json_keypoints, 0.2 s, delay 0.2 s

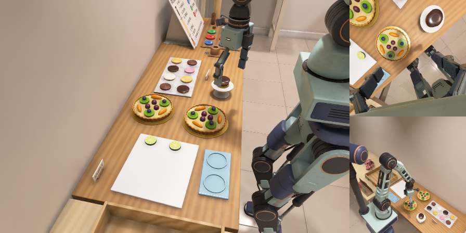R 318 -25 194, -1 0 -100, -49 -87 1, 138. Base. Camera 336 775 678, 16 -74 -65, -97 -22 1
{"arm": {"points": [318.6, -25.1, 314.4, 356.4, 43.4, 193.8, 278.9, -94.3, 195.0]}, "base": [0.0, 0.0, 0.000]}

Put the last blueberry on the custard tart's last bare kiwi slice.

{"done": true}
